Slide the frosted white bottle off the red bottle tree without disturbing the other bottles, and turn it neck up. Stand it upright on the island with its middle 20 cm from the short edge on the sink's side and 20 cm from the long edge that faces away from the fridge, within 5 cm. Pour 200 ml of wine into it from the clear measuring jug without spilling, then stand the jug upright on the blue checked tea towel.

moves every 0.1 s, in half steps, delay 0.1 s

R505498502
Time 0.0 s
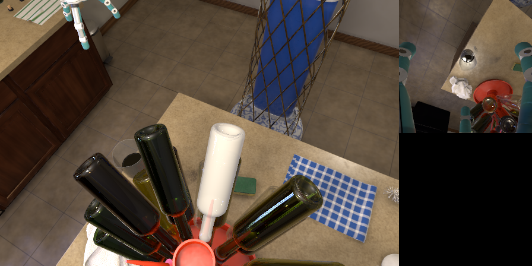C559 R415633422500600500589500454142t500418647i571541647m429541647e444570481

R504502500
R504516500e499516498
R504534500e499534498
R505552502e497556499
R504562503e498564501
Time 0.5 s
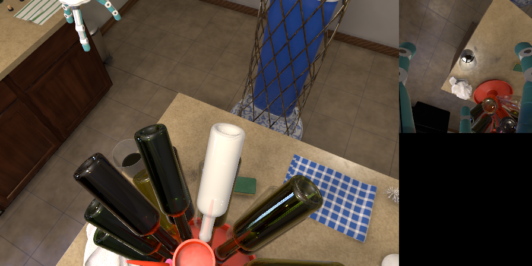C559 R415635422500600500589500454142t500418647i571541647m429541647e444572481

R504564503e498564501
R504564503e498562501
R505560502e500560500
R505554502e497560499
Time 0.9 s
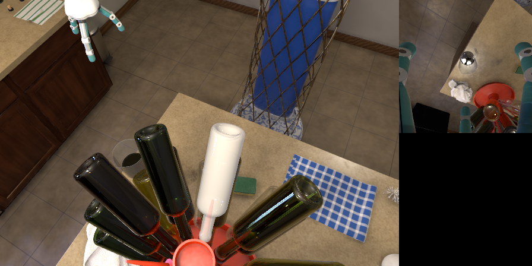C559 R415646422500600500589500454142t500418647i571541647m429541647e444582481

R503542501e497550499
R503526501e496534497
hold
hold
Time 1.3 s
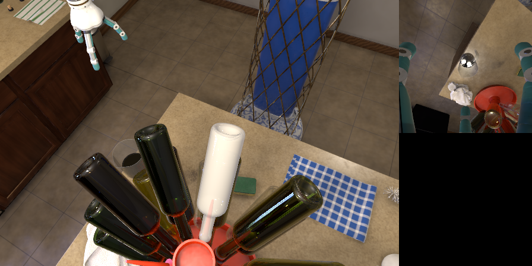C559 R415653422500600500589500454142t500418647i571541647m429541647e444591481

hold
hold
R513488481493502499500
R523478456483504497500
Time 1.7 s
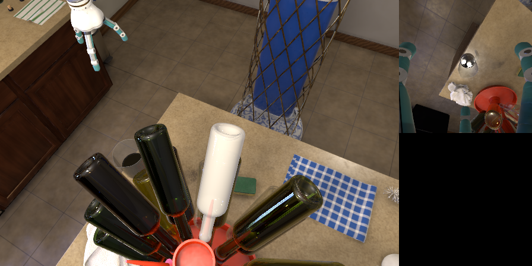C559 R415654422500600500589500454142t500418647i571541647m429541647e444591481

R537462425472508493500
R546450405465512492500
R552438391460512490500
R557436387457514489500
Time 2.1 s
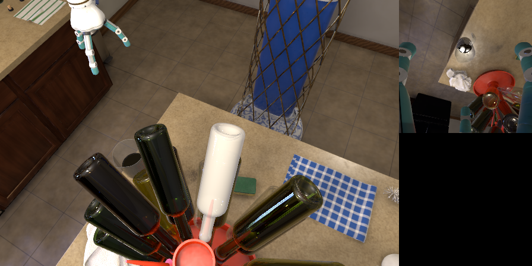C559 R420648410503599486586490450142t500418647i571541647m429541647e444593479

R561434385456512486500
R560430388456514486500
R560428389455512484500
R563430390455512484500
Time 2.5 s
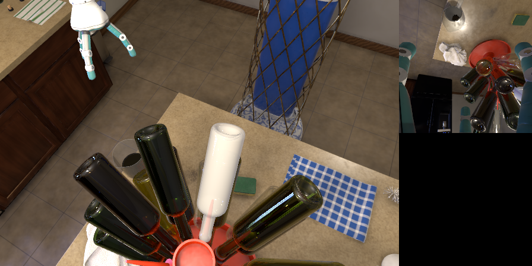C559 R429637391508593463581473449142t500418647i571541647m429541647e445596475

R564428392455512484500
R562426393454514482500
R565424394454514482500
R566424396453512480500
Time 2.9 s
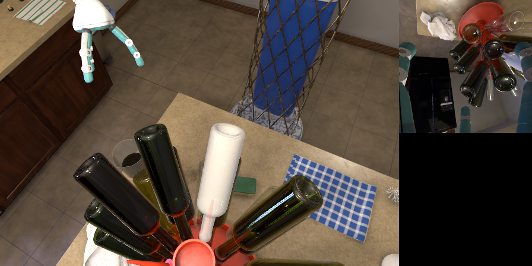C559 R439626372513580442575454452142t500418647i571541647m429541647e448600469

R567422395452512478500
R568422397452512478500
R569422399451512477500
R573422401451512477500e537520480
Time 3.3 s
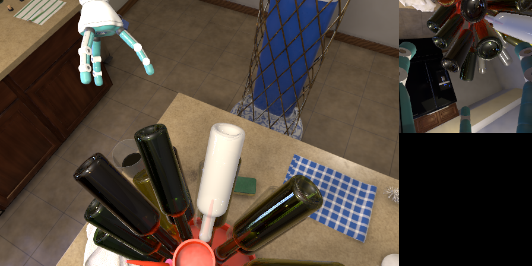C559 R449614355516562423565435461142t500418647i571541647m429541647e452604463

R574426405453512476500
R574428409453512476500
R576434413453512476500
R578440412452512474500
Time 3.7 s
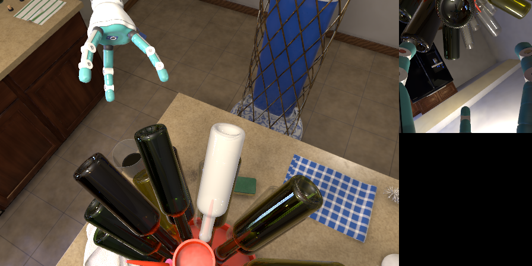C559 R460601339518539410553419476142t500418647i571541647m429541647e459607459

R578444417454512473500
R580450422454510473500e566544462
R584456429454510473500e569546463
R585462433454512473500e575552458
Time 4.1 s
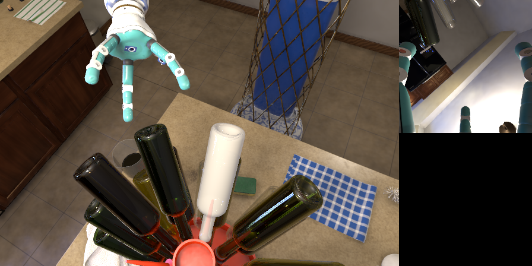C559 R472592325517514402540409494142t500418647i571541647m429541647e468613452

R586470439455512470500e587570450
R591474444455512470500e599582442
R592478452457512470500e610588443
R593484463458512471500e618596442
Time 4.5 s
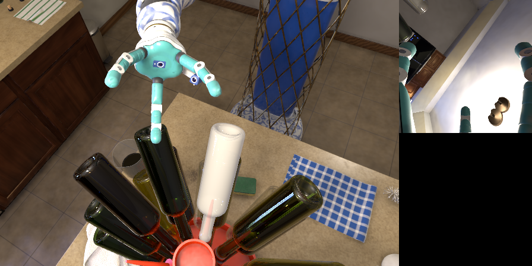C559 R485586314511488401525404514142t500418647i571541647m429541647e481622444

R591490472460512472500e625596445
R588496480464512475500e621588451
R583500487466512476500e615578459
R573502496470510479500
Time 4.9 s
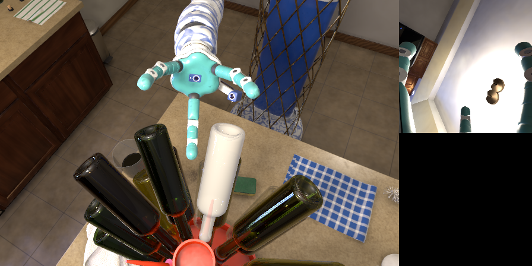C559 R498584309503467405512406533142t500418647i571541647m429541647e499636436

R568502503472510482500
R563506506476510483500
R558508506479508483500
R559512507480508485500
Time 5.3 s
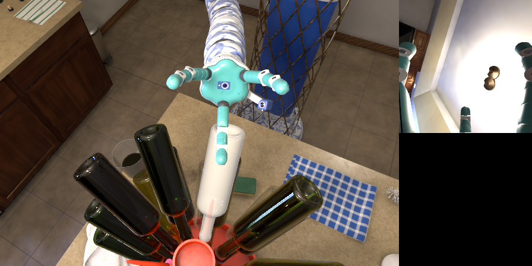C559 R507583309495455411505411545142t500418647i571541647m429541647e515646431

R557516513480508485500e584554487
R551516514482508486500e574546489
R547512515482508486500
R554518516484508485500
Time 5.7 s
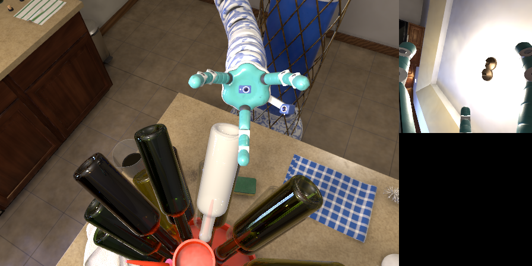C559 R515585311488447416500416554142t500418647i571541647m429541647e529655428

R573528527477510480500
R590536541472512473500
R598544549470514470500
R596546552473514471500e613546515
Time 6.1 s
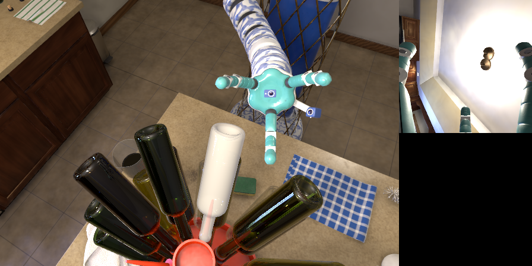C559 R526590315478440423493423563142t500418647i571541647m429541647e543662428

R587556554475514470500e607546516
R590570559476516467500
R586586565477518465500
R578602567478518464500
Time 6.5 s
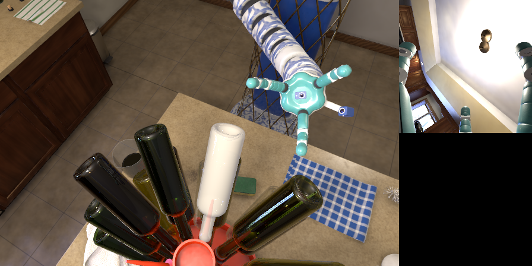C559 R539599324462435434486434574142t500418647i571541647m429541647e562670431

R562616561483518464500
R539628550486520467500
R514636533492520469500
R482638518493520472500
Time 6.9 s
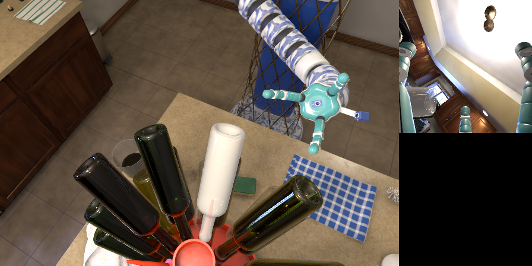C559 R548617334444438444482444581142t500418647i571541647m429541647e575677436

R461636501497518475500
R443628487499518479500
R433616474502516481500
R432602468503514483500
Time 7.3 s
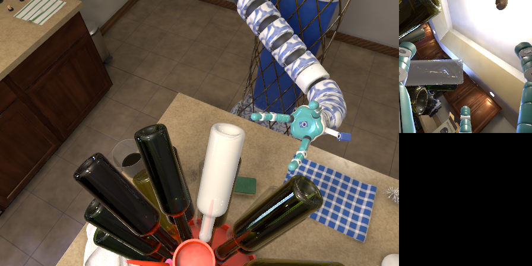C559 R541639334431446452483448583142t500418647i571541647m429541647e575681433

R442582466504512485500
R463560464505508487500
R482538471504506489500
R493518481
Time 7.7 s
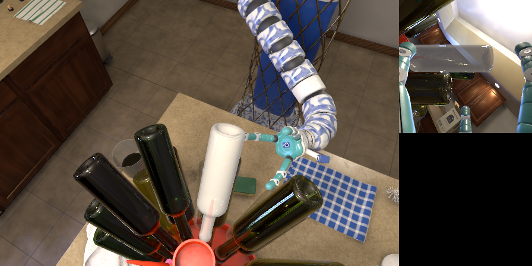C559 R532653328425452455484447584142t500418647i571541647m429541647e571680425

hold
hold
R501496502501500497500
R501496502
